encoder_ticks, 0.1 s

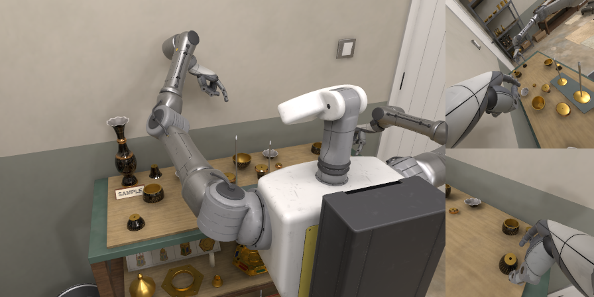R joints 38 83 -40 90 105 -48 4, 647 -507 850, -6 34 -94, 99 17 0, 41, tips 12 12 134, 16 90 136, 7 47 80, -11 43 72. L joints 90 32 -27 54 95 -106 -45, 738 109 1131, 0 0 -100, 5 100 0, 0, tips 27 -85 102, 31 -118 131, 6 -43 71, -11 -41 63. Torso joints 605. Base. Camera -466 381 1593, 85 -23 -48, -27 -96 -3
2478,2995,1598,3072,3247,1505,2094,41,12,12,134,16,90,136,7,47,80,-11,43,72,3077,2407,1743,2662,3129,843,1539,0,27,-85,102,31,-118,131,6,-43,71,-11,-41,63,605,0,0,2048

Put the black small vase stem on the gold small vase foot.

2461,2981,1588,3084,3223,1534,2106,41,13,11,134,16,90,136,7,47,80,-11,43,72,3077,2407,1743,2662,3129,843,1539,0,28,-86,102,32,-119,131,6,-43,69,-11,-41,63,605,0,0,2048
